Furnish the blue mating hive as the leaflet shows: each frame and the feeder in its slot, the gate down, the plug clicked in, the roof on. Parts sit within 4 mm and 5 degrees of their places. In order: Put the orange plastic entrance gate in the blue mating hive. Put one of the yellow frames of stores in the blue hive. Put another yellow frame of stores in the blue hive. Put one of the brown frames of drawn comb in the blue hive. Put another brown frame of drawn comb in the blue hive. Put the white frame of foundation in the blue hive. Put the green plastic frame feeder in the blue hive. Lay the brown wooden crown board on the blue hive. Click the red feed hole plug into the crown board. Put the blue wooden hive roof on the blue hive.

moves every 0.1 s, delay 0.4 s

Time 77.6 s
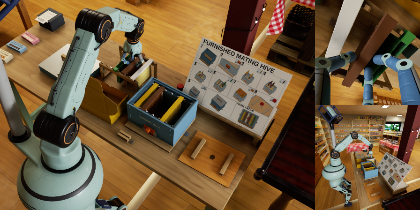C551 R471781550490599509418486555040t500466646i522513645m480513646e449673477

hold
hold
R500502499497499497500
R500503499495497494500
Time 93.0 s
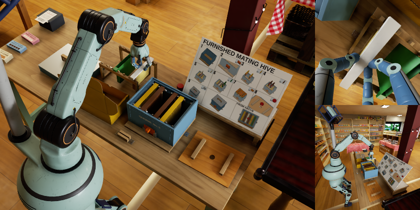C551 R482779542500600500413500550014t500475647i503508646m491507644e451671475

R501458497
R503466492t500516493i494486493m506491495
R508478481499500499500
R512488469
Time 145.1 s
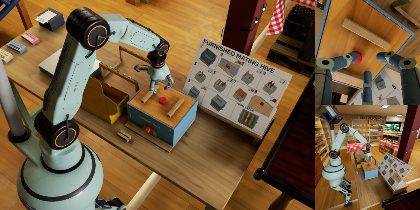C551 R504765497505600506557492582043t500470647i526514646m474515646e451650446

R477502548507500496500
R476502549507500495500
R477502549507500495500
R477503548507500496500
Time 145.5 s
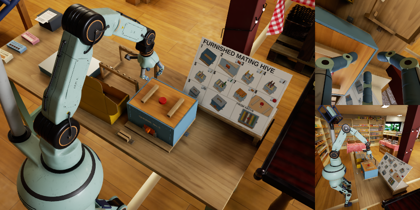C551 R494765518512598516556480580044t500470647i526515646m474515646e447652453

R476503548507500496500
R477502549508500495500
R477502549508500495500
R477502548507500496500
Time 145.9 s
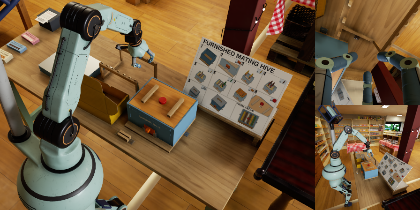C551 R484766540519595525555469578044t500470647i526515646m474515646e443656462

R478503546507500496500
R481503539506500496500
R486501530504500497500
R493500517503500498500
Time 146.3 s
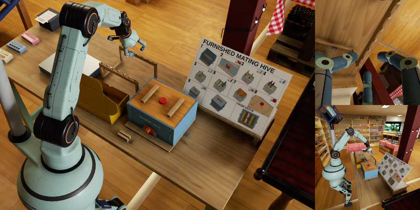C551 R473767561526590534552457574044t500470647i526515646m474515646e438663472

hold
R500500499
R500500499
hold
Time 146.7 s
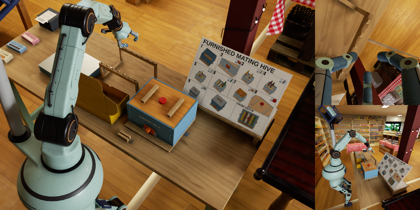C551 R466767577530586540550450570044t500470647i526515646m474515646e435669479

B495503500
B486508500
B477513500
R497499499500500500500 B468518500
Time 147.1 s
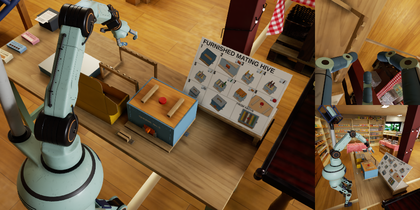C551 R466767578530586541550449570044t500470647i526515646m474515646e435669479

R498499499 B460522500
B453526500
B448529500
B444531500
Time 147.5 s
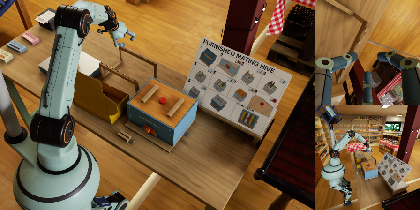C551 R458767575530586541550449570044t500470647i526515646m474515646e425669475

B443532500
B443531500
B445530500
B449529500
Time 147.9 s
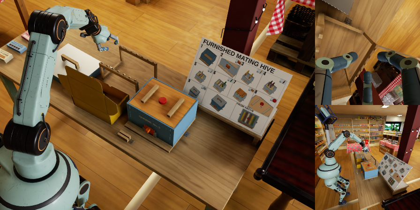C551 R436767566530586541550449570044t500470647i526515646m474515646e401669466

B453527500
B459523500
B466518500
B474514500
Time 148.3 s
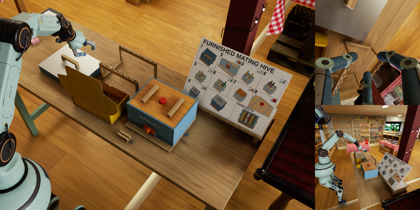C551 R409767555530586541550449570044t500470647i526515646m474515646e375669455

B484509500
B493504500
hold
hold
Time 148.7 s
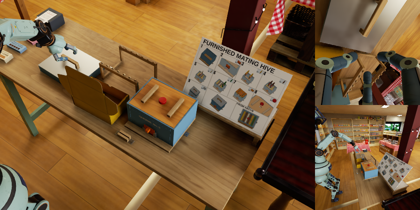C551 R390767548530586541550449570044t500470647i526515646m474515646e359669449

hold
hold
R492505508501500499500
R486511516502500499500
